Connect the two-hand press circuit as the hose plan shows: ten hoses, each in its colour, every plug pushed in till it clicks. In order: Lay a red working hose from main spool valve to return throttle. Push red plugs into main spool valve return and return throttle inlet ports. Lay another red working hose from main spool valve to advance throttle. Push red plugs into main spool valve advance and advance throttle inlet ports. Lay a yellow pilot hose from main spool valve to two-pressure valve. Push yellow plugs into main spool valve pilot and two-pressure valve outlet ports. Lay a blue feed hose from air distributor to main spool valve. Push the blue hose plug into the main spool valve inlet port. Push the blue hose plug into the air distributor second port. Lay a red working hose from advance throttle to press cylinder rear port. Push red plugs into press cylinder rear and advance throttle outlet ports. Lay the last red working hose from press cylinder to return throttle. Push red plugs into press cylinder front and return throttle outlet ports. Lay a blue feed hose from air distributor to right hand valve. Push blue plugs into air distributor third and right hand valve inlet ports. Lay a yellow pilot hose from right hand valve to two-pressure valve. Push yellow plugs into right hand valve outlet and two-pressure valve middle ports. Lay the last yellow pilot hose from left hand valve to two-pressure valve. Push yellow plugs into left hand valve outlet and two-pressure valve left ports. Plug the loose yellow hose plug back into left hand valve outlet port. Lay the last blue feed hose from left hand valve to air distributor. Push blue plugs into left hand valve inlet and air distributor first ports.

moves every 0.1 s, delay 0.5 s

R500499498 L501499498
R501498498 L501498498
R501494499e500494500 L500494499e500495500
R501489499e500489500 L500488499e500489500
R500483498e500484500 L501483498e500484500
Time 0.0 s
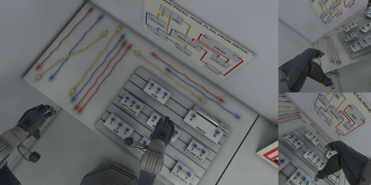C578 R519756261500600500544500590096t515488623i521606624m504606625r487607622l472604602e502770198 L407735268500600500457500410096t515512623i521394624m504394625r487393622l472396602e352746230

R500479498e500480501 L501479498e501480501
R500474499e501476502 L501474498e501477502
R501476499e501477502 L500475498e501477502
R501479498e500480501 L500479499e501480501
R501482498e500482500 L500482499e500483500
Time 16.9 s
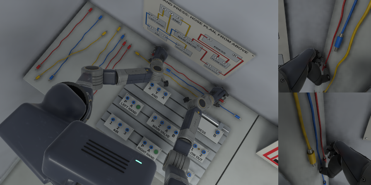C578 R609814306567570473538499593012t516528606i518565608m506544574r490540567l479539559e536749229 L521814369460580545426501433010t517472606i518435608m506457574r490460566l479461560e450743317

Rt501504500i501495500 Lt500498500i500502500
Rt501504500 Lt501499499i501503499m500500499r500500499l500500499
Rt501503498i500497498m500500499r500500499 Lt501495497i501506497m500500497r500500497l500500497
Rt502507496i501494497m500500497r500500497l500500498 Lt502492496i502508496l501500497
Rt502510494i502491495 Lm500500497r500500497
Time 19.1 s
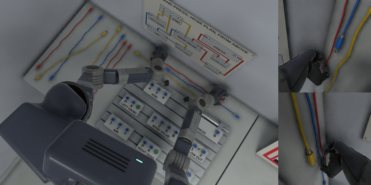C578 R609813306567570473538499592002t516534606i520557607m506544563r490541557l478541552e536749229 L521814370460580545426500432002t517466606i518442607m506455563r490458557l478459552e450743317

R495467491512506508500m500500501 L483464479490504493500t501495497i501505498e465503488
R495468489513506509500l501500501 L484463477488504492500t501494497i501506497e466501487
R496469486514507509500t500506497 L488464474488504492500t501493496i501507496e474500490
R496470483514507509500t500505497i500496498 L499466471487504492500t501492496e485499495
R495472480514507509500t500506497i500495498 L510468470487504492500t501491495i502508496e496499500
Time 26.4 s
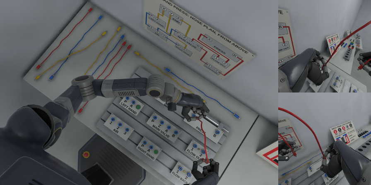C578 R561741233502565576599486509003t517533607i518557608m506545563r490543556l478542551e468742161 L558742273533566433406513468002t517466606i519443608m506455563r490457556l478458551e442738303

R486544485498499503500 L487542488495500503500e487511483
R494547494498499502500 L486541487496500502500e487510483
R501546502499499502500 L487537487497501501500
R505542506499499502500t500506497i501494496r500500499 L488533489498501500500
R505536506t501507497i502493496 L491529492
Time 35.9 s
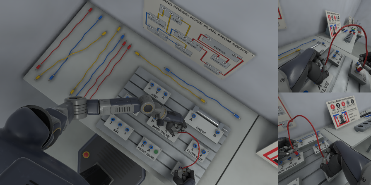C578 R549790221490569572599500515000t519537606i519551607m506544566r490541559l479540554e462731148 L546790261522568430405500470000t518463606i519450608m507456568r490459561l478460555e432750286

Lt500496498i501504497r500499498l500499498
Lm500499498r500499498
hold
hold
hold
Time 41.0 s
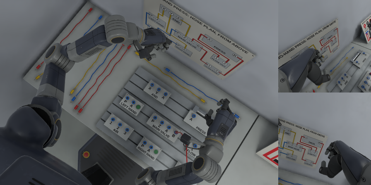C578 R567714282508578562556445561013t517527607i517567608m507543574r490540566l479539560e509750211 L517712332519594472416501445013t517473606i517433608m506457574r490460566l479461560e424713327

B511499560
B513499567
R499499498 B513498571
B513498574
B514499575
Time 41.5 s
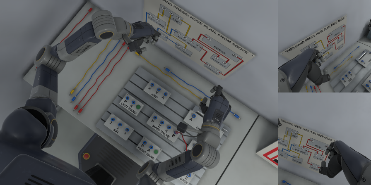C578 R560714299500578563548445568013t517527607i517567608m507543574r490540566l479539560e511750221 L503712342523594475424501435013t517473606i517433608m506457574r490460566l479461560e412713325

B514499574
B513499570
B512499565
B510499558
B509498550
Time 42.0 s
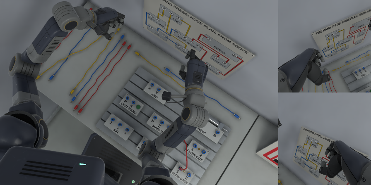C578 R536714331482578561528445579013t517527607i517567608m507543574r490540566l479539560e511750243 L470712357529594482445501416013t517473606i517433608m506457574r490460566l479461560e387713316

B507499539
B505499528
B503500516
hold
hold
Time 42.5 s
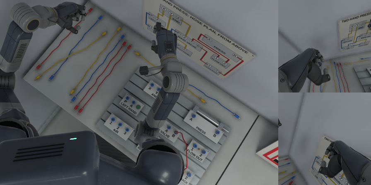C578 R508714353469578555508445583013t517527607i517567608m507543574r490540566l479539560e506750261 L439712362532594490467501406013t517473606i517433608m506457574r490460566l479461560e368713302

hold
hold
hold
hold
R499507503501496496500 L499507493500498503500
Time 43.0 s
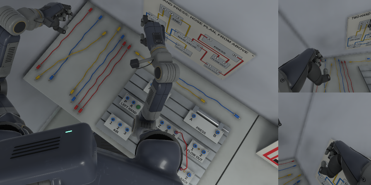C578 R501714357466578553503445583013t517527607i517567608m507543574r490540566l479539560e504750265 L431712362533594491472501404013t517473606i517433608m506457574r490460566l479461560e364713298

R497514508503492491500 L498515486500496507500
R497519511504490488500 L498522481500495509500
R497523513504489487500 L497525478500494510500
R495527515504489487500 L496529475500494511500
R494529517504489487500 L495532474500494512500e497511487
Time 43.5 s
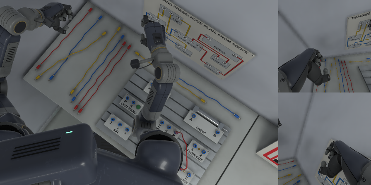C578 R501715358466578552500444583013t517527607i517567608m507543574r490540566l479539560e504750265 L431713361531595492473501404013t517473606i517433608m506457574r490460566l479461560e363714298

R494531518504489486500 L495533474499493512500e497510488
R493531518505488486500 L495532473499493511500e499511488
R494531518505488487500 L495532473500494511500e500513487
R494531518504489487500 L495533473500494511500e501512487
R494531518504489486500 L495533473500494511500
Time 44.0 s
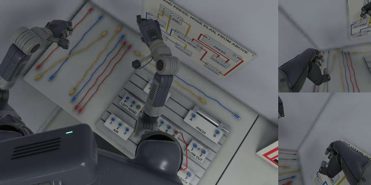C578 R499729366475582552469443576013t517527607i517567608m507543574r490540566l479539560e506751264 L428729349513599494484496401013t517473606i517433608m506457574r490460566l479461560e362720291

R494531517504488486500 L495533474500494512500
R494530517505488486500 L495533474499494512500
R494531518505489486500 L495533474499493511500e503508493
R494531518504489486500 L495533474500493511500e503506494
R494531517504488486500 L495533473500494511500e505507495
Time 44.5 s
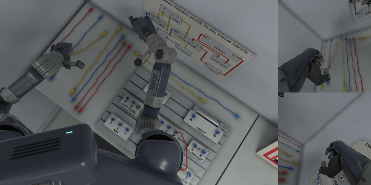C578 R496747377485583554439450561013t517527607i517567608m507543574r490540566l479539560e507749268 L424747335493600495498494400013t517473606i517433608m506457574r490460566l479461560e362727283

R494531517504488487500 L495534473499494511500e507508497
R494532517504489487500 L495534474499494512500
R494532515505489486500 L496533474500494512500
R494533511505488486500 L497533473500493511500
R494534505504488486500 L499533473500493510500e518517489
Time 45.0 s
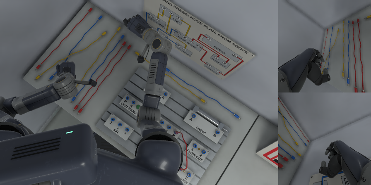C578 R492765388495581558415466541013t517527607i517567608m507543574r490540566l479539560e509746276 L420766321472596492512495401013t517473606i517433608m506457574r490460566l479461560e364732278

R494534497504489487500 L501531475500494510500e521525471
R495530489503491489500 L504527476499497506500e518521471
R495525482503493491500 L507524478499499502500e511511485
R497520477502496495500 L508520482500500501500
R498516475 L508516485
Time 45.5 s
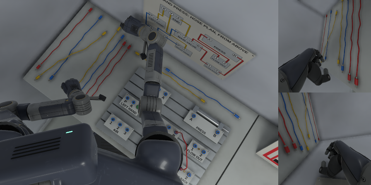C578 R489784396502577563402488518013t517527607i517567608m507543574r490540566l479539560e510740285 L418785306454588487525499403013t517473606i517433608m506457574r490460566l479461560e371739275

R499512478 L508512488
R499508483 L507509491
R500503490 L504504494
R500501496
hold
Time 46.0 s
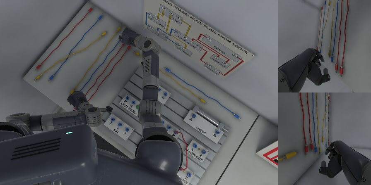C578 R487797387505574567400500507013t517527607i517567608m507543574r490540566l479539560e510745278 L421798296449585486528500404013t517473606i517433608m506457574r490460566l479461560e378746267

L500500500
hold
hold
hold
hold
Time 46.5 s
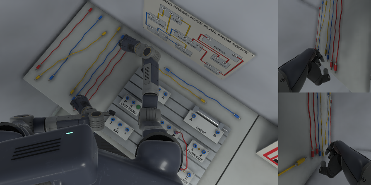C578 R487800382505574567400500507013t517527607i517567608m507543574r490540566l479539560e510747274 L423800293449585485528500404013t517473606i517433608m506457574r490460566l479461560e379747266

R500498499
hold
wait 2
R497509499 L498509497
R494519498 L496519496
R494524498500499500500 L495524496500499500500
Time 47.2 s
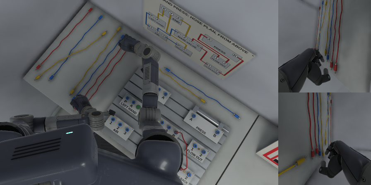C578 R487799382505574567400500507013t517527607i517567608m507543574r490540566l479539560e510747274 L423800293449585485528500404013t517473606i517433608m506457574r490460566l479461560e379747266

R495525498 L496525496
R497521498 L498521497
R498515498 L499516498
R500508498 L500508499
hold
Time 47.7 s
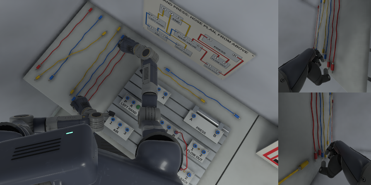C578 R485807382504574567400500506013t517527607i517567608m507543574r490540566l479539560e509746275 L421807292449585485528500404013t517473606i517433608m506457574r490460566l479461560e379747266

R500501499t501500500
hold
hold
Li500500501
Rt501505500i501495500 Lt500495500i500504500
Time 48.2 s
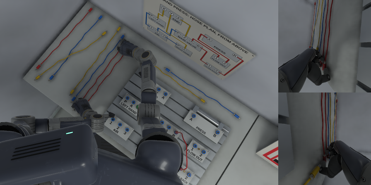C578 R484814381504574567400500506013t516527607i517567607m507543574r490540566l479539560e509745278 L421814292449585485529500404013t517473606i517433607m506457574r490460566l479461560e380747265

hold
Li500505500
Ri500495500
Li500504500
Rt500502500i500495500 Lt500499500i500505500
Rt500503500i501495500 Lt500498500
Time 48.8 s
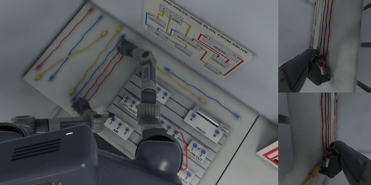C578 R484814382504574567400500506010t517529606i518565608m507543574r490540566l479539560e509745278 L421814292449585485529500404010t517471606i517434607m506457574r490460566l479461560e380747265

Rt500501500i500499500 Lt500497500
Rt501502498i501496498m500500499r500500499l500500499 Lt500500499i500501499
Rt501505497i502492496m500500497r500500497l500500497 Lt501497498i501505498m500500498r500500498l500500498
Rt501508496i502489495l501500497 Lt501493496i501508496m500500497r500500497
Rm500500497r500500497 Lt501492496i502509496m500500497l501500497
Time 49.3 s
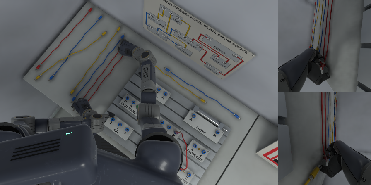C578 R483814381504574567400500506005t517533607i518562608m507543574r490540566l479539560e508745278 L421814292449585485528501404006t517468606i518437608m506457574r490460566l479461560e380747265

Rm500500497r500500497l501501497 Lm500500497r500500497
R502501499m500500497 L500501499m500500497r500500497l501499498
R501501499t501508496m500500497r500500497 L501501500m500500497l501499498
R501501498m500500497r500500497l500500498 L502501501i501508497m500500497r500500497l500500498
R500501497 Lt501493497i501508498m500500497l500500498
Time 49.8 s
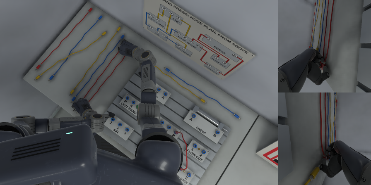C578 R483814381504574567400500506002t518535606i519559607m507543572r490540564l479539557e508745278 L421814292449585485528500404002t518465605i518439606m507456572r490460564l478461558e380747265

Ri502491496m500500497r500501497l500500498 Lm500500497r500499497l500500498
hold
L501501499t501492496i501508497m500500497r500499498l500499498
Rt501509496i501491496m500501498r500501499l500501499
hold
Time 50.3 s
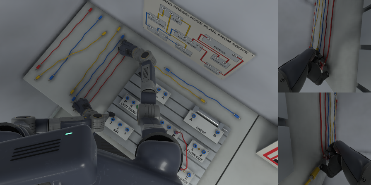C578 R483814381504574567400500506001t517535606i518559607m507543567r490540559l479540554e508745277 L421814293449585485529500404001t518465605i518440606m507456567r490460560l479460554e381748265

Lt501491496m500499499r499499499l500499499
Rm500501499r499501499l500501499
R500497498 L501498500
R499488497 L502490502
R497477497499501501500t501508496r500501499 L503482503500500500500
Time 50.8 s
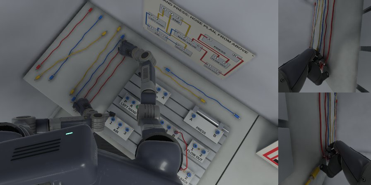C578 R483814381504574567400500506002t517535606i518558607m507544564r490541557l479541552e508745277 L421814293449585485529500404001t517465606i518441607m507456563r490459557l478459552e381748265

R497468499497503504500t501505498i501495498 L503475504500500499500t501494497i501506498r500499499
R498464502495506507500t501504498r500501500 L502470506500502497500t501496498i501503499
R499460506493509510500m500500501 L502465507500504492500r500499500e483490505
R499458508492510513500i501496498r500500501l500500501 L502462507499506488500m500500501e476486505
R499457509491511513500 L501461507499507487500i500504499
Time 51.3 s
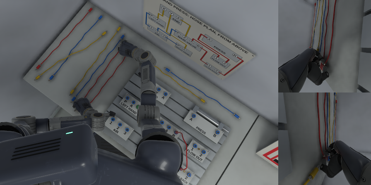C578 R483810380504575566400500507002t517534606i518558608m507545563r490542556l478542551e509747274 L422811294449585485529500404002t517465606i518441607m507455563r490458556l478458551e380748265

R500457508491511513500 L501461508499507487500i500503499
R502457506491511513500 L502460508499507486500
R506458500491511512500 L503460508499507486500
R511459492492511512500e497500501 L504461507499507487500i500504498
R515463485492511513500t500505497 L507462506499507487500
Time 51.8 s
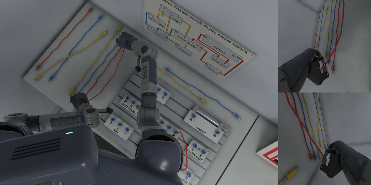C578 R482790383499582557404484522003t518534607i519558608m507545563r490543556l478542551e508746275 L424793298461591487521495402002t518465606i519441607m507455563r490457556l478458551e370741268

R517470477491511513500t501506497i501495498 L512463506499507486500i501504498
R520476471491511513500t501507496i501494497 L518466506499507486500
R522482468491510513500t501508496i501493496m500500499r500500499 L523470504499507486500
R523486467491510513500t501509496i501492496l501500499 L528474503499507486500
R523487466491511513500t501510495i501491495 L532478502499507486500
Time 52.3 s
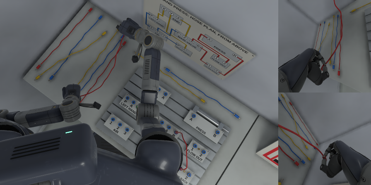C578 R485767383489589544417468545003t518534607i519558608m507545563r490543557l478542551e507746276 L426771302484598489506490401002t518465606i518442607m507455563r490457556l478458551e360734267

R522488465491511513500 L534482500499507486500
R522488464491510513500 L535486499499507486500
R522488464491510513500 L536489498499507486500
R522488465491510513500 L537489498499507486500t500495498
R522488465491510513500 L537489498499507486500t501494497i501506497e514505505
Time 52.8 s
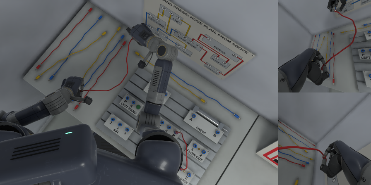C578 R495755366474591532438459567003t517534607i519558608m507545563r490543556l478542551e509751265 L439754305510599487489488401002t518465606i519442607m507455563r490457556l478458551e366739267

R523488465490511513500 L537490499499507486500t501493497m500500499e512504504
R522489465490511513500 L537490499499507485500t501492496i501507496e513505503
R522489464491510513500 L537489498499507485500t501491496i501508496e513505503
R522488465491510513500 L536490499500507486500t501490495e512504503
R521489466491510513500 L534491499500506486500e510503502
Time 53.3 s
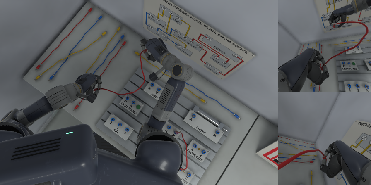C578 R507748346458587524464459584003t517534607i518558608m507545563r490543556l478542551e510753253 L460747305533593482472491404002t517465606i519442607m507455563r490457556l478458551e376744270

R519490468491510513500 L531491499499506485500
R517491471491510512500 L528492499499507485500
R515492475492510512500 L524494499499506487500
R513494479493508510500 L520495499499505489500
R509495485495505507500 L515496499499503492500
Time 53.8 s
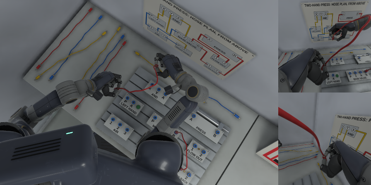C578 R519741327442579520493470595003t517534607i518558608m507545562r490543556l478542551e510754246 L482741305553581474458498409001t517465607i518442607m507455563r490457556l478458551e383746273

R504497493 L507498500500501496500t501493497i501506497r500500499
R501499498499501501500t501507496i501494497 Lt501496498i501504498
R499500499t501505498i501496499
Lt500496498m500500501r500500501
Ri501496498m500500501l500500501
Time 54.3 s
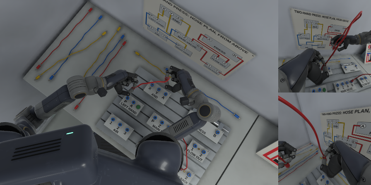C578 R527737313430568521515485598003t517534607i518558608m507545562r490543556l478542551e510754245 L496737304567566465448507415001t517465607i518442607m507455563r490457556l478458551e386747273

Rr500500501
hold
B498500496
B492498485
B483496470
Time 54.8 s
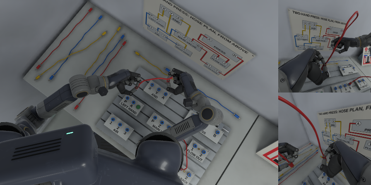C578 R527737312429567521517487598003t517534607i519558608m507545563r490543556l478542551e510754245 L497737304568564465448509415001t518465607i519442607m507455563r490457556l478458551e386747273

B475495456
R502498494501500500500 B469494444
B465493436
B463493432
B463494432
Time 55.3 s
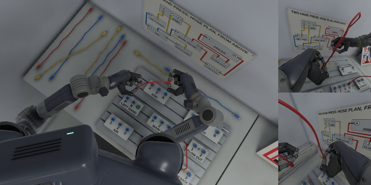C578 R530737309430567523520487597003t517534607i519558608m507545563r490543557l478542551e511754239 L500737302567564463445508417001t517465607i519442607m507455563r490457557l478458551e389747272

B465494436
B469494444
B476495456
B484497470
B492499485
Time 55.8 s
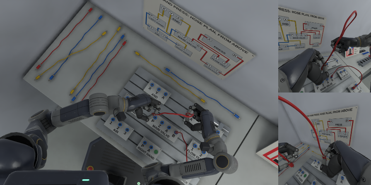C578 R550736269437567539542487590003t517534607i519558608m507545563r490543557l478542551e514754206 L518737270556565449428509432001t517465607i519442607m507455563r490457557l478458551e404747268

hold
hold
R499500501
hold
hold
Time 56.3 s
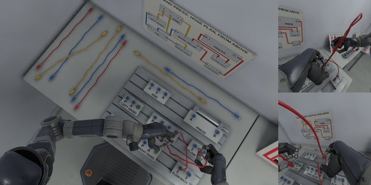C578 R557736239445567550556486581003t517534607i519558608m507545563r490543557l478542551e512754186 L526736245547565440417509445001t517465607i519442607m507455563r490457557l478458551e412747264

hold
hold
hold
hold
hold
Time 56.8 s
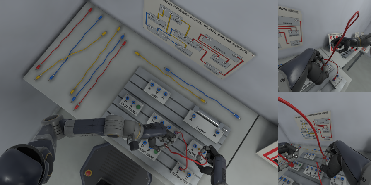C578 R557736240445567549556487581003t517534607i519558608m507545563r490543557l478542551e512754187 L526737246547564439417509445001t517465607i519442607m507455563r490457557l478458551e412747264

hold
hold
hold
R502502492499500501500 L506498508
R506508486498500503500 L513499517499501499500
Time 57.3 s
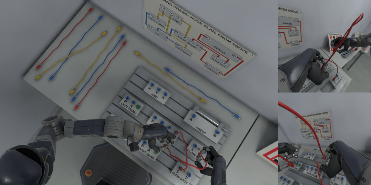C578 R557736240445567549556487581003t517534607i519558608m507545563r490543557l478542551e512754187 L526737246547564440417509445001t517465607i519442607m507455563r490457557l478458551e412747264

R509523492497500504500 L514514521498502498500
R509538502496500504500 L512534520497501499500
R508546508496500504500 L509545518497501499500t501495498i501505498
R507548510497500503500t501506497i500495497r500500499 L506548516498501499500t501494497i501506497r500500499e495502495
R507549511t501507497i501494497 L505550515498501499500t501493497m500500499e497501497
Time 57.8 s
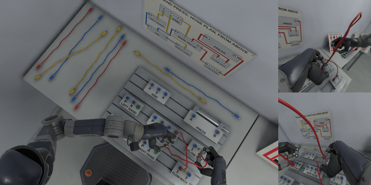C578 R557737238444567549557488582003t517534607i519558608m507545563r490543557l478542551e513754187 L528736248547564439417509445001t517465607i519442607m507455563r490457557l478458551e414745268

R508549512500499500500t501508496i501493496m500500499 L505550515498501499500t501492496i501507496e502501498
R507546511501499499500t502509495i502492496l500500499 L505547513498501499500t501491495i501508495e507502498
R506541509502499499500t502510494i502491495 L505543512498501499500t501490495e510503498
R505535507 L504538509499501498500e511503497
R504529505501500499500t501510495 L502531507500501498500
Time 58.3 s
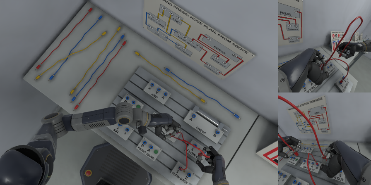C578 R562760240438565544557497582003t518534607i518558608m507545563r490543556l478542551e509754183 L534757258546560435415508448001t517465607i519442608m507455563r490457556l478458551e412746266

R502523503501500499500 L501524504
R501518502501499499500 L500517502500501499500
R500509501t501509496i501493496 L500509501t501492496i501507496
Rt500506497i500495497 L499502500501500499500t501495498i501504498
Rt501505498i500496498
